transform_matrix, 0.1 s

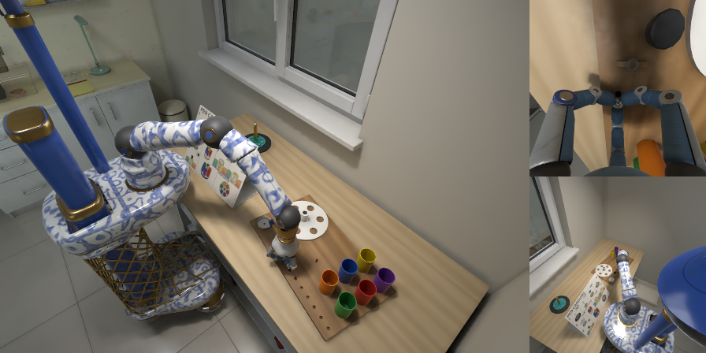R 305 -528 769, 1 0 -100, 78 -63 1, 11, tips 0 -13 132, 12 7 132, -12 7 132. Base. Camera -61 -869 1675, 45 55 -70, 78 -63 0
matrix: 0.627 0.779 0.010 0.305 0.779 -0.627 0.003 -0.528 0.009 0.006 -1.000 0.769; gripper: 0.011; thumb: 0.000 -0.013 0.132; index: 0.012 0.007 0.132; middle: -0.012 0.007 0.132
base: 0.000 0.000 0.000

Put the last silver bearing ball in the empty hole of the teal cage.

matrix: 0.624 0.781 0.010 0.311 0.781 -0.624 0.004 -0.522 0.009 0.005 -1.000 0.795; gripper: 0.000; thumb: 0.000 -0.009 0.129; index: 0.005 0.004 0.127; middle: -0.005 0.003 0.127
